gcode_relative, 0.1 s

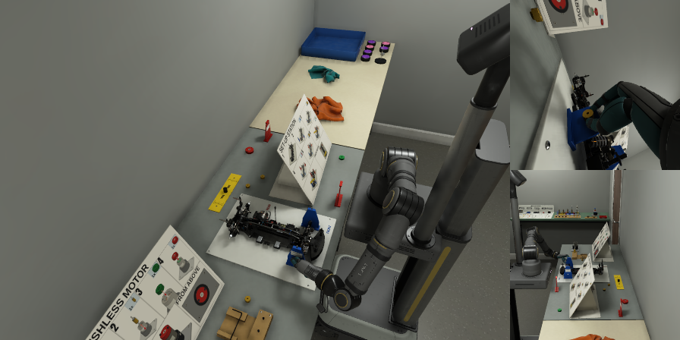R 299 342 49, 51 -57 -64, 78 0 62, 4, tips 8 29 103, 13 53 105, 5 38 54. Base. Camera 133 944 1066, 32 -66 -68, -92 -39 -6

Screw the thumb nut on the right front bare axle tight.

G91 G1 X0.2 Y-0.1 Z0.4 A0.0 B0.0 C0.0 S5.1
M100 (thumb) -0.1 -1.0 0.9
M100 (index) -0.1 1.5 0.2
